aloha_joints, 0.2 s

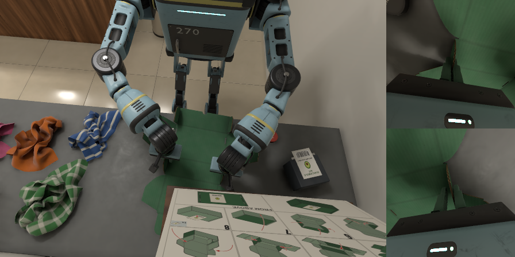R joints 99 11 -95 61 -95 80 -125, 583 -78 41, -1 -1 -100, -8 -100 1, 16. L joints 100 12 -98 46 93 -83 30, 612 147 42, -9 2 -100, -9 -100 -1, 2. Torso joints 467. Base. Camera 858 29 896, -44 -2 -90, -10 99 3
[1.750, 0.206, -1.705, 0.808, 1.621, -1.441, 0.517, 0.02, 1.725, 0.199, -1.655, 1.058, -1.659, 1.398, -2.186, 0.15, 0.467, 0.000, 0.000, 0.000]

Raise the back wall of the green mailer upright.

[1.765, 0.304, -1.718, 1.023, 1.554, -1.352, 0.644, 0.00, 1.728, 0.202, -1.653, 1.070, -1.652, 1.408, -2.171, 0.15, 0.467, 0.000, 0.000, 0.000]
